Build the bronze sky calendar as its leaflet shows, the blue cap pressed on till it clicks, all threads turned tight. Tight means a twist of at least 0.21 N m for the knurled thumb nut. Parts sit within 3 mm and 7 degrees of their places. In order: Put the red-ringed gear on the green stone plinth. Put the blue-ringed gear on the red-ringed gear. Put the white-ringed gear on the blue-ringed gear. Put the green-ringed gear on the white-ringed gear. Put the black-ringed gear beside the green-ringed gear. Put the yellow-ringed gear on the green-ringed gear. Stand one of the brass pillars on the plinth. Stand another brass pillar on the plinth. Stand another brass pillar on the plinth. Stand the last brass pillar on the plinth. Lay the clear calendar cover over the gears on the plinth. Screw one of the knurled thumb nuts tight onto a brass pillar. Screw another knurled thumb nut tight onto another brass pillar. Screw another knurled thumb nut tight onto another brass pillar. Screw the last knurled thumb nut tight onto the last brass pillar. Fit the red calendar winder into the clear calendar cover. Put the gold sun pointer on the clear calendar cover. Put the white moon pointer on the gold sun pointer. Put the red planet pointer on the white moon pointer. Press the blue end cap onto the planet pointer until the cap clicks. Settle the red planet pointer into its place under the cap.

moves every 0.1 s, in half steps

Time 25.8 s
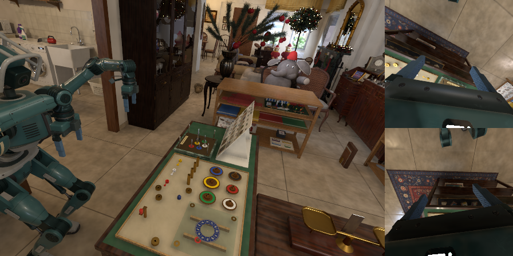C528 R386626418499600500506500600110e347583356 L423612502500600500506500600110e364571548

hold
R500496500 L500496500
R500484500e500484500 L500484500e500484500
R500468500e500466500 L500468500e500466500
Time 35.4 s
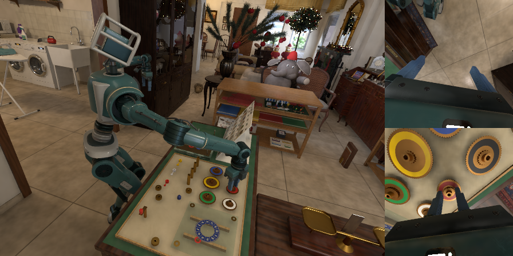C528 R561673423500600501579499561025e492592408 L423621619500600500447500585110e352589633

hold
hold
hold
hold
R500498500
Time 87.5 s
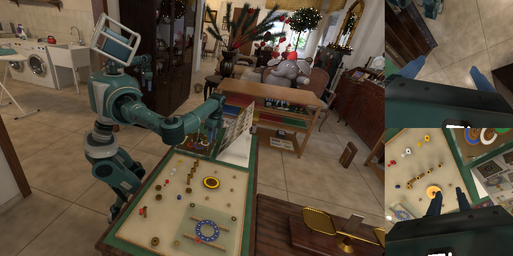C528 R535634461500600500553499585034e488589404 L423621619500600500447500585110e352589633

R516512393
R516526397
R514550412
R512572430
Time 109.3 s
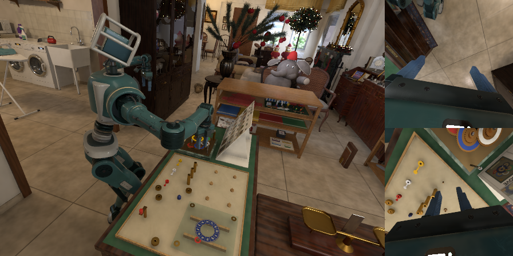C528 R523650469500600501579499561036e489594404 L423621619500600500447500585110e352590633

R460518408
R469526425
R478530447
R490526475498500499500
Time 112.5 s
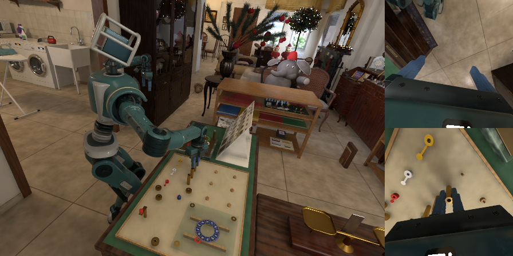C528 R516668455500600500579500561015e475596394 L423621619500600500447500585110e352589633

R500444500
R499432518500494500500
R496432549500486500500
R493444577499480502500e554494538 Le501500498
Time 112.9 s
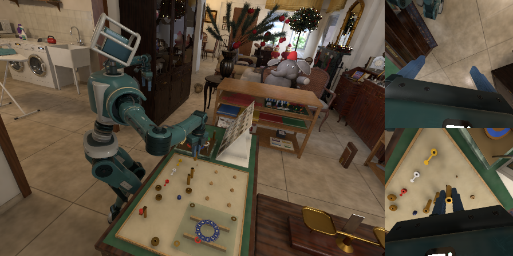C528 R516654462500600500575500566015e477595395 L423621619500600500447500585110e352589633

R490462593499474502500e569492552
R492474598500470500500e571492564
R491482600500466500500e569492570
R491484600500464500500
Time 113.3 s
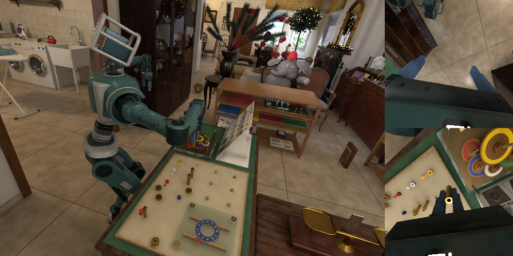C528 R513648484499600499557501582015e493593409 L423621619500600500447500585110e353590633

R493484596500464500500
R493484592503466499500
R491484591503466499500
R490484590500464500500
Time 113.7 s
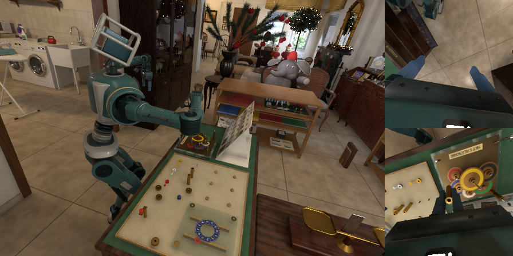C528 R511645504499600499533501595015e504592427 L423621619500600500447500585110e353590633

R491484591500464500500
R492484594500466500500e527488589
R492484598500466500500e522484595
R491484602500466500500e515488598
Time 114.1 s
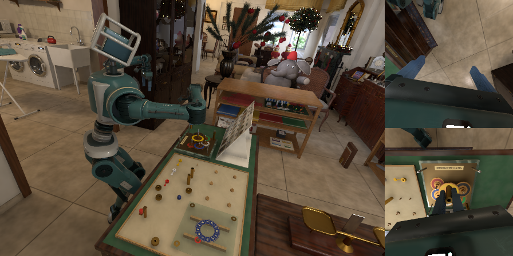C528 R510641525499600499506502600015e511589448 L423621619500600500447500585110e353589633

R490488604503468499500e507492603
R491496595503474499500
R493508580501482498500
R497518555500488500500
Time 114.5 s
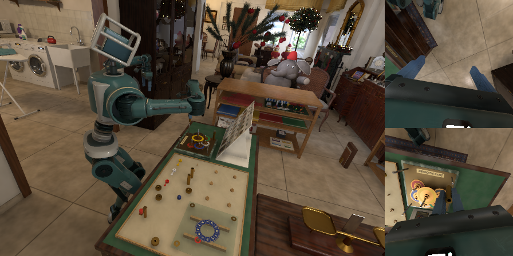C528 R507642545500600499488501599015e511588469 L423621619500600500447500585110e353590633

R500520523
R500516504503498499500
R500510500
R501504498500500500500
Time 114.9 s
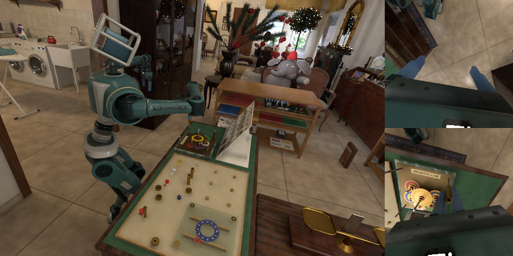C528 R508645546500600500486500599015e511590472 L423621619500600500447500585110e353590633

hold
R500500500
hold
hold
R500500500
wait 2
R500502500
R501506498
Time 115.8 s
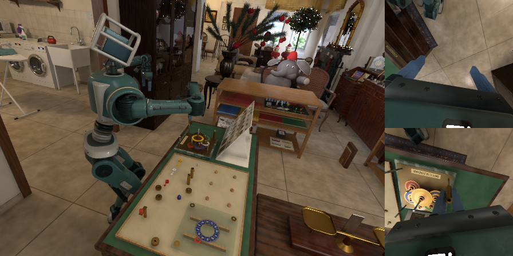C528 R508645546500600499486501599015e511591472 L423621619500600500447500585110e352590633

R502510497
R501510498
R500510500
R500510500
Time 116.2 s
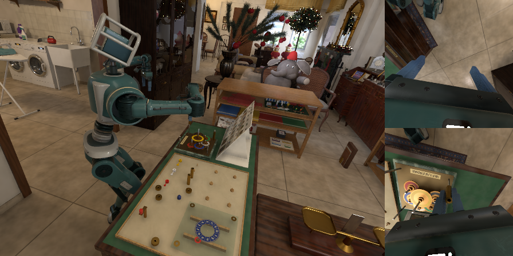C528 R508647546500600499486501599015e511592471 L423621619500600500447500585110e353590633

R500510500
R500508500
R500506500
R500504500
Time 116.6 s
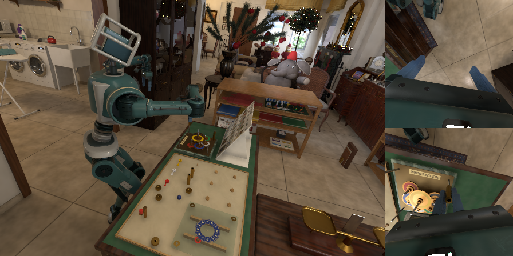C528 R508649546499600499486501599015e511593471 L423621619500600500447500585110e353590633

hold
hold
R500506500
R500516500
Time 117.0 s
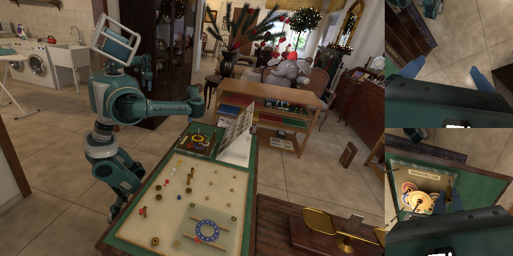C528 R508651546500600499486501599015e511593471 L423621619500600500447500585110e353590633

R500532500
R500546500
R500554500
R500550500
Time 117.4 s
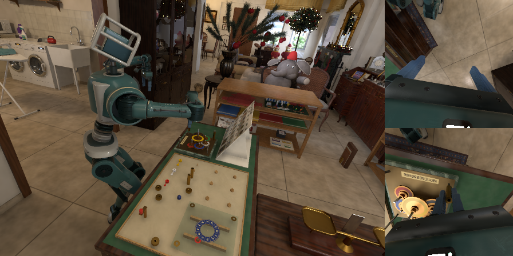C528 R508661546499600499486501599015e510598472 L423621619500600500447500585110e352590633

R500540500
R500528500
R500516500
R500510500
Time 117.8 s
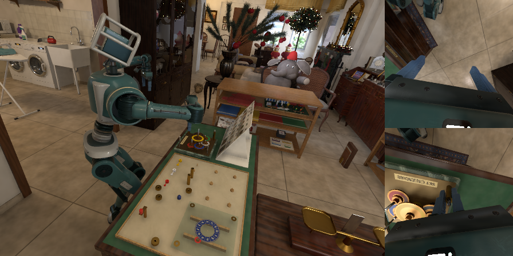C528 R508666546500600499486501599015e510601472 L423621619500600500447500585110e353590633

hold
hold
R500500500
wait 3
R500500500500500500515
hold
hold
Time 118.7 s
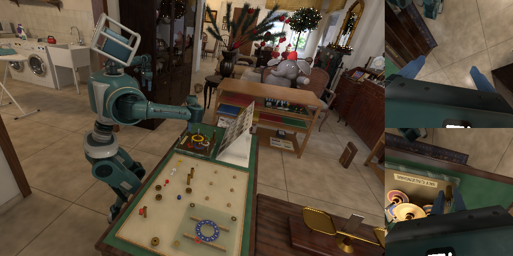C528 R508666546500600499486501599026e510601472 L423621619500600500447500585110e352590633

hold
R500496500
R500488500
R500474500
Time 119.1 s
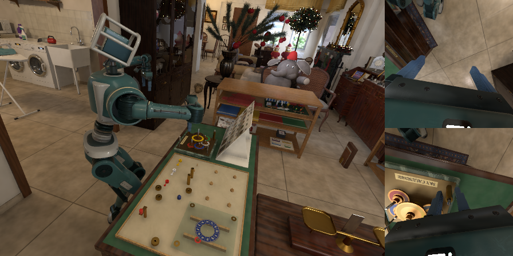C528 R508665546500600499486501599030e510601472 L423621619500600500447500585110e353590633

R500452500
R500434488500502500500
R500430465
R502440438500504500500
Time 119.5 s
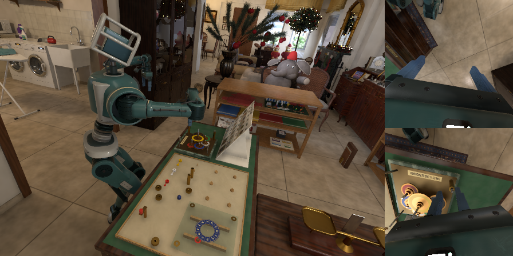C528 R508652543500600500487500599030e511594468 L423621619500600500447500585110e352590633

R504466416500506500500
R504486404500508500500
R504498397500510500500
R504502397499510502500
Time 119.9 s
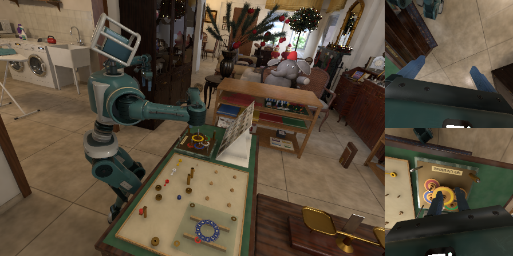C528 R509648522500600500493500600030e510592447 L423621619500600500447500585110e352590633

R504504397499510502500
R504504397498512499500
R504506397498512499500
R504506397500512500500e449498408
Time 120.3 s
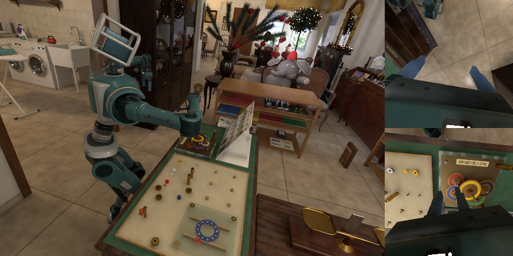C528 R510648500500600500502500600030e503594424 L423621619500600500447500585110e352590633

R504504397500512500500e440494410
R504504397500512500500
R504504397499512502500
R503504399497510501500
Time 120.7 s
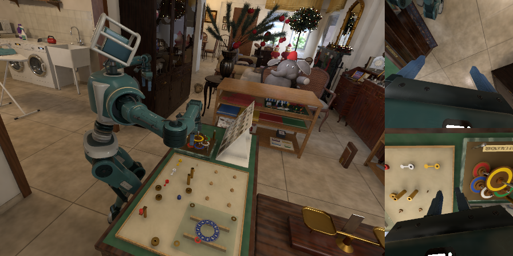C528 R511649480500600501510499600030e489593405 L423621619500600500447500585110e352590633

R504504397498510499500
R505504400500510500500
R505508400500508500500
R503516406498508499500
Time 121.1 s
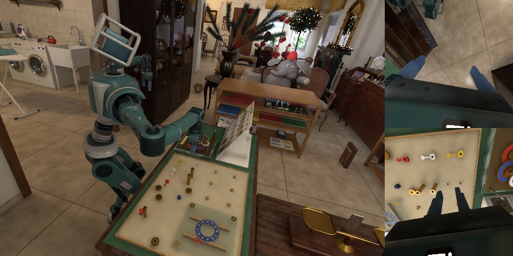C528 R512650454500600501518499598030e470594391 L423621619500600500447500585110e352590633

R503526422
R503530445497504501500
R502526473
R500518496500500500500
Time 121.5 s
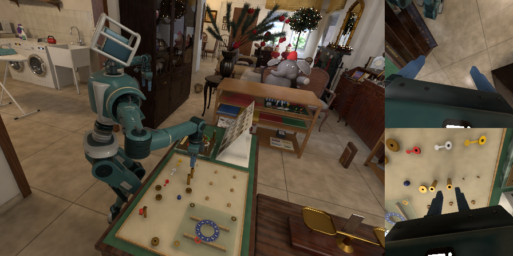C528 R512656442500600500521500598030e462593387 L423621619500600500447500585110e352590633

R502510501
R502506501
hold
hold
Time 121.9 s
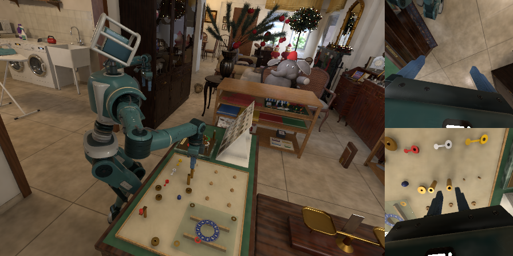C528 R513658442500600500521500598030e462593387 L423621619500600500447500585110e352590633

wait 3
R499506502
R499514502
R496526502
R496536502500502500500
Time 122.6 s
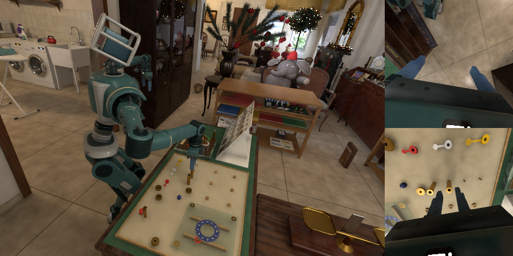C528 R512661442500600500521500598030e462593387 L423621619500600500447500585110e353590633

R499542502
R502540501
R500530500
R500518500
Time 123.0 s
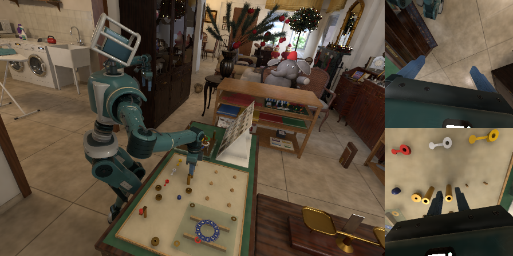C528 R512669442500600500522500598030e464594388 L423621619500600500447500585110e353590633

R500508500
hold
hold
R500500500500500500470
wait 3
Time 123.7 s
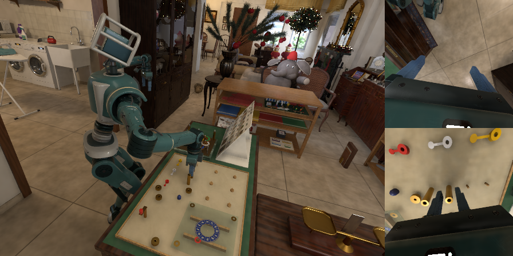C528 R512670442500600500522500598030e465594388 L423621619500600500447500585110e352590633

hold
hold
hold
hold
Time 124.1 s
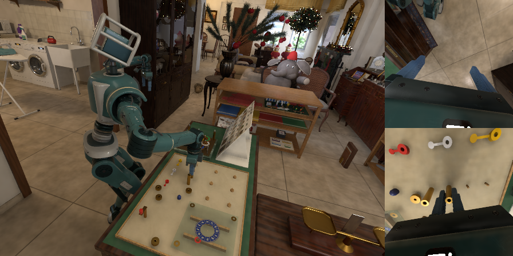C528 R512670442500600500522500598016e465594388 L423621619500600500447500585110e352590633

R500498500
R500488500
R500474500
R499450502
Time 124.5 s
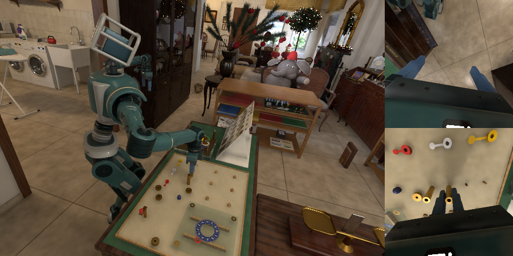C528 R512666443500600500522500598015e464593388 L423621619500600500447500585110e353590633

R503430507e495504497
R518426532
R532430562
R541444583
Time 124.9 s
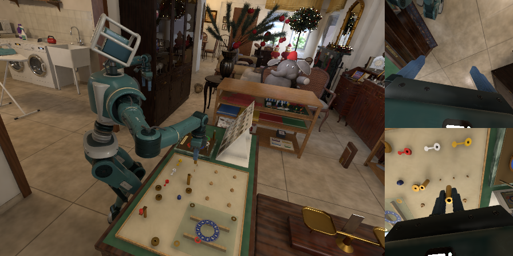C528 R517651452500600500522500598015e469594390 L423621619500600500447500585110e353590633

R544456593e594494557
R546466594e590488567 Le498498499
R546470594500500500500e583486572
R548472595
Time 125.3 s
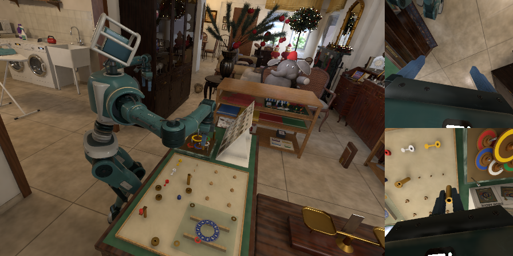C528 R527643473500600499522501598015e489592405 L423621619500600500447500585110e352590633

R546474594
R542488584
R534502570
R522514541
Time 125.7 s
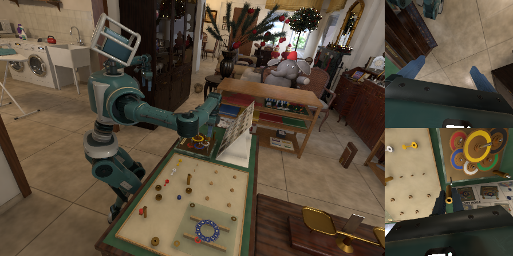C528 R535642490500600499522501598015e502591422 L423621619500600500447500585110e353590633

R509518512
R500514500
R498506499
R500502500
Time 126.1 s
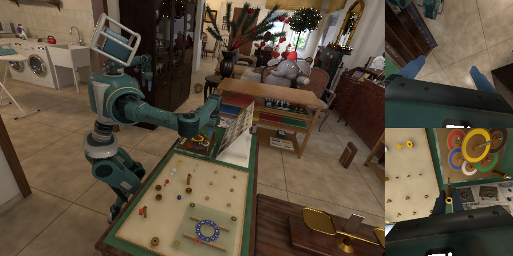C528 R536644491500600499522501598015e503592423 L423621619500600500447500585110e353590633

hold
hold
R500500500
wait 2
R500502500500498500500
R498506499
R497510498
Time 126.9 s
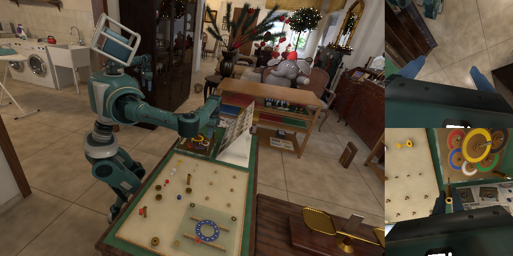C528 R536645491500600499521500598015e503592423 L423621619500600500447500585110e353590633

R498512499
R500510500
R500508500
R500508500
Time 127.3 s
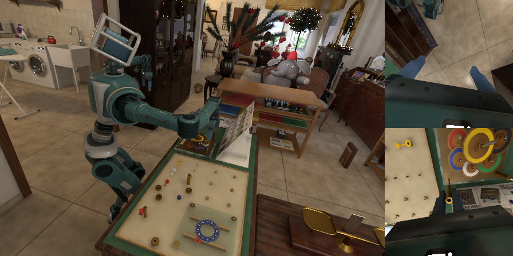C528 R535647491500600499521501598015e502593423 L423621619500600500447500585110e353590633

R500510500
R500510500
R500506500
R500502500
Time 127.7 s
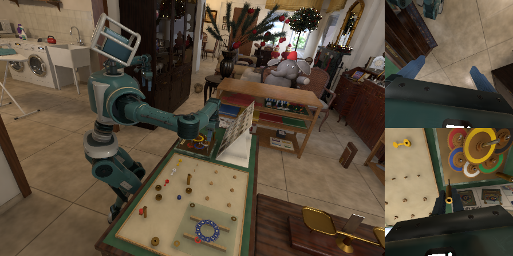C528 R535649491500600499521500598015e502594423 L423621619500600500447500585110e353590633

hold
hold
R500508500
R500518500
R500532500
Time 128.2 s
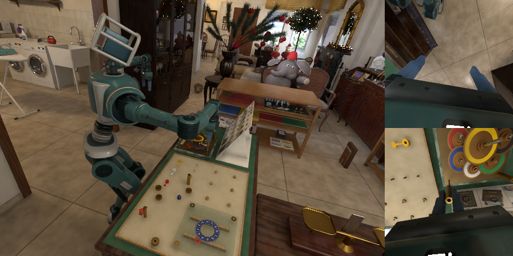C528 R535651491500600499521501598015e502594423 L423621619500600500447500585110e353590633

R500544500
R500552500
R500552500
R500540500
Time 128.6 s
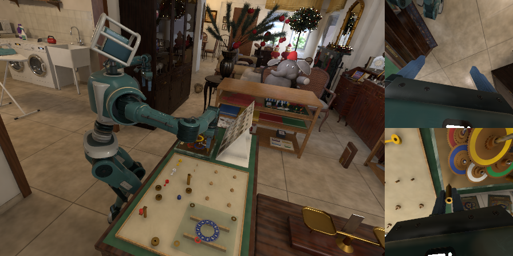C528 R535662491500600499521501598015e503598424 L423621619500600500447500585110e353590633

R500526500
R500516500
R500510500e502496504
hold
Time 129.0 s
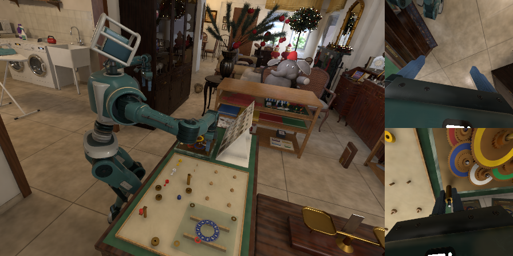C528 R535666490500600499521501598015e503599424 L423621619500600500447500585110e353590633

R500502500
hold
hold
R500502500500500500521
hold
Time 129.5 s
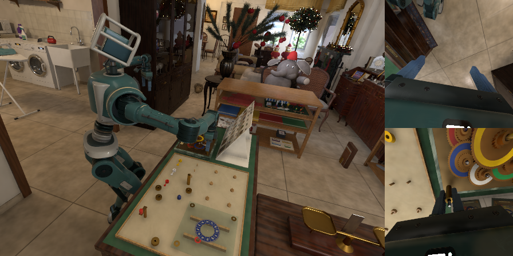C528 R535666490500600499521501598020e503599424 L423621619500600500447500585110e353590633

hold
hold
hold
hold
R500494500
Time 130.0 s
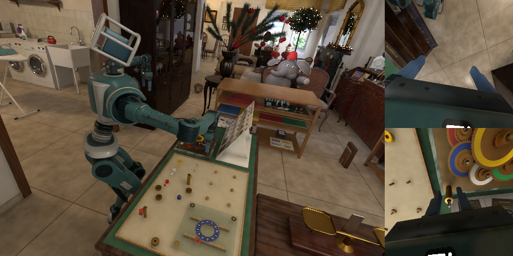C528 R535667490500600499521501598036e503599424 L423621619500600500447500585110e353590633

R500482500
R500462500
R498438499
R491426480500502500500
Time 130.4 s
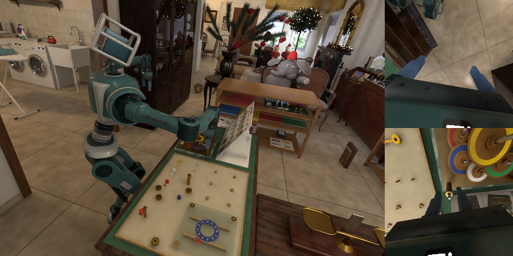C528 R535658490500600499521500598036e502596423 L423621619500600500447500585110e353590633

R479434450500506500500
R467456424500510500500
R459480409500514500500
R454496402499518502500
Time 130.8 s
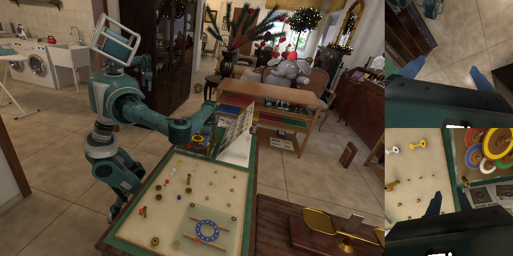C528 R530648478501600500526500596036e493593409 L423621619500600500447500585110e353590633

R455504400499520502500
R455508400500520500500
R455508400500518500500
R455508400499518502500
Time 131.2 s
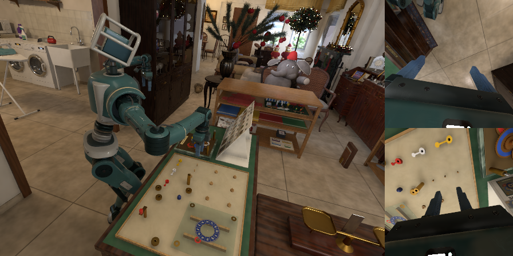C528 R519649453501600500542500591036e473594393 L423621619500600500447500585110e353590633

R455512400499518502500
R459520409500514500500e405502463
R466528425500510500500e420504474
R477530449500508500500e448500485
